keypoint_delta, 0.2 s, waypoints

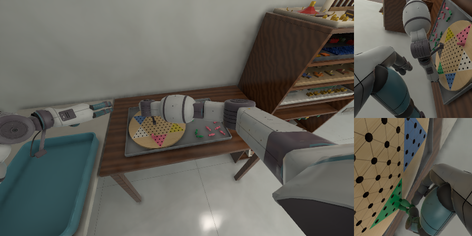R -173 622 732, 39 43 82, -91 28 29, 0, tips 25 43 134, 27 69 136, 9 56 78. L -373 418 422, -10 66 75, -92 22 -32, 119, tips 21 14 152, 30 -130 154, 6 -130 154. Base. Camera 684, 0 72 69, 100 0 0

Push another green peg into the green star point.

R500505500504498499496501501t501506498i501495497m500500500 Lt500500500i500500500m500500500 B500500500
